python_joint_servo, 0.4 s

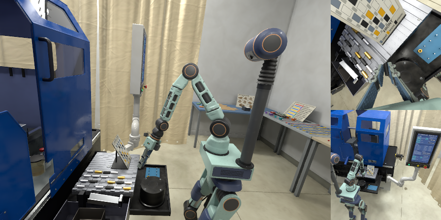R joints 25 32 19 134 -32 -5 54, 470 0 911, 37 16 -92, -46 -83 -33, 16. Torso joints 428. Base. Camera 375 886 1514, -2 -96 -26, -100 0 9
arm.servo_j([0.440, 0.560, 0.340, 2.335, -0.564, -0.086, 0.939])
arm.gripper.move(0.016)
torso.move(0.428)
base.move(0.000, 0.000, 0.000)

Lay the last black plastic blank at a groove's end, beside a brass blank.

arm.servo_j([-0.128, 0.563, -0.123, 2.396, -0.333, -0.379, 0.709])
arm.gripper.move(0.000)
